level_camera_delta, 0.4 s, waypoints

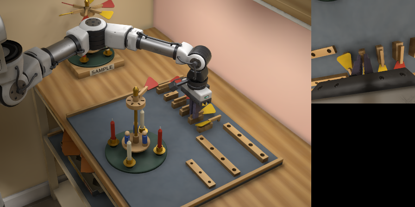R 153 925 1169, 0 100 -1, -53 1 85, 7. Base. Camera 973, 1 60 80, 100 -2 0

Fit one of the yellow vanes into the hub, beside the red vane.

R487431490500505500493 B500500500
